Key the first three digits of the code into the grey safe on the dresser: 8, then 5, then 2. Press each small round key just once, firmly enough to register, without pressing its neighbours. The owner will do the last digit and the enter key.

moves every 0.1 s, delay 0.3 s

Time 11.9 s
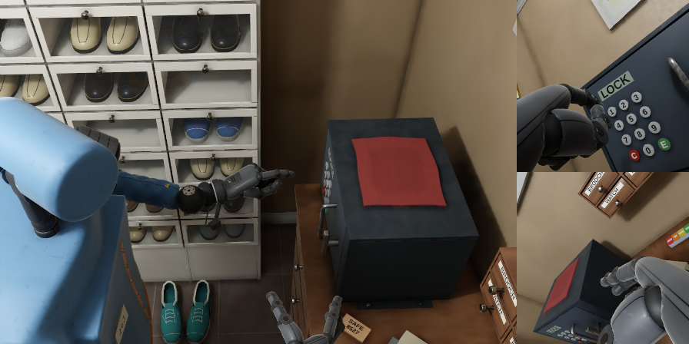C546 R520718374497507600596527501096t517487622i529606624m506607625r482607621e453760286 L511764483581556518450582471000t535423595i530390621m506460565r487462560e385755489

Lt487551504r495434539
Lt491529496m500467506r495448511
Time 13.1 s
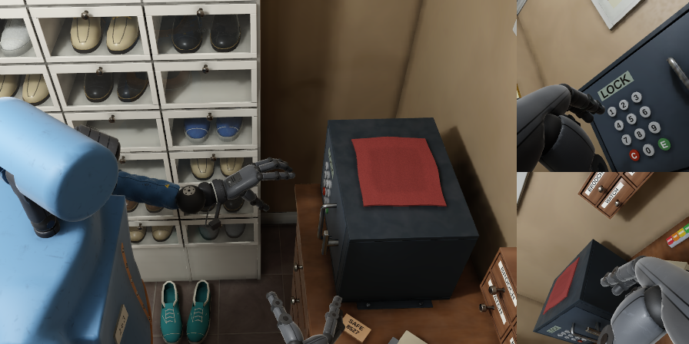C546 R520718374497507600596527501096t517487622i529606624m506607625r482607621e453760286 L511764483581556518450582471096t517513622i529394623m506393624r482393621e385755489

hold
hold
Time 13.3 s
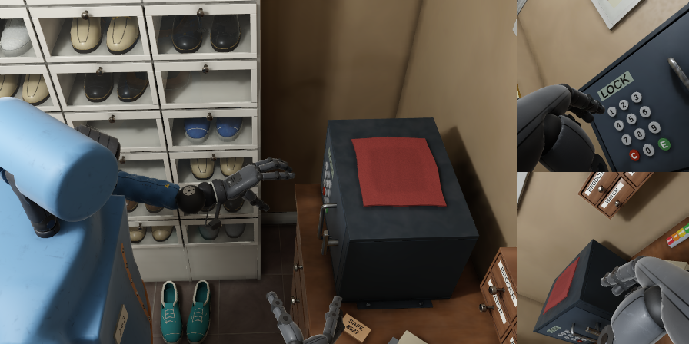C546 R520718374497507600596527501096t517487622i529606624m506607625r482607621e453760286 L511764483581556518450582471096t517513622i529394623m506393624r482393621e385755489

hold
hold
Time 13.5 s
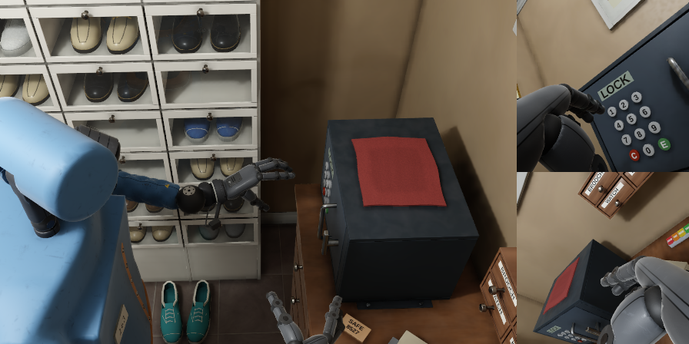C546 R520718374497507600596527501096t517487622i529606624m506607625r482607621e453760286 L511764483581556518450582471096t517513622i529394623m506393624r482393621e385755489

done
